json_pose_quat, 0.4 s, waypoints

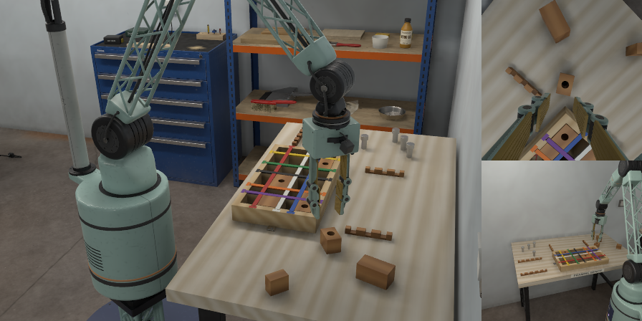R 221 -633 947, 1 1 -100, -87 50 0, 53. Base. Camera -787 -1360 1682, 62 65 -44, 71 -71 -4
{"arm": {"position": [0.221, -0.633, 0.947], "rotation": [0.007, -0.502, 0.865, 0.002], "gripper": 0.053}, "base": [0.000, 0.000, 0.000]}

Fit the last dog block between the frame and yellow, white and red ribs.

{"arm": {"position": [0.202, -0.660, 0.925], "rotation": [0.000, -0.467, 0.884, -0.002]}}
